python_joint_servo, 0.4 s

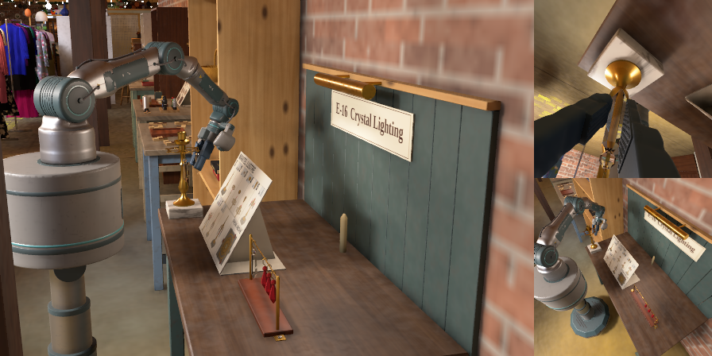R joints -28 71 56 9 84 -165, 543 313 172, -52 -11 -85, 17 -99 2, 14. Torso joints 414. Base. Camera -264 -1781 681, 45 86 -24, 89 -46 0
arm.servo_j([-0.486, 1.234, 0.973, 0.150, 1.472, -2.872])
arm.gripper.move(0.014)
torso.move(0.414)
base.move(0.000, 0.000, 0.000)

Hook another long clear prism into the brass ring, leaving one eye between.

arm.servo_j([-0.486, 1.235, 0.972, 0.150, 1.473, -2.871])
arm.gripper.move(0.030)
